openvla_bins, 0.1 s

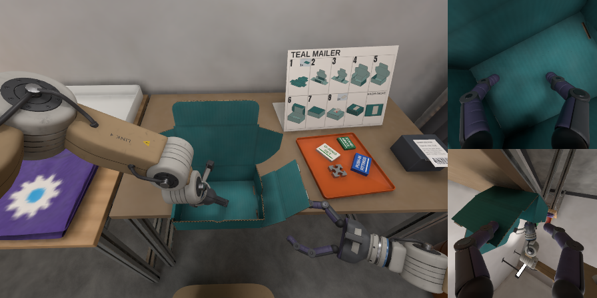R 187 184 523, -83 -18 52, -42 83 -38, 80, tips 0 -51 146, 0 46 147. L -46 146 640, 16 30 94, 92 30 -25, 82, tips 0 50 146, 0 -49 146. Base. Head -1 49. Camera 600, 0 -65 -76

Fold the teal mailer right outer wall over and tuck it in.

123 127 127 146 124 119 172 128 127 128 128 129 128 128 128 128 128 128 128 165 128 128 128 128 128 128 128 128 128 128 128
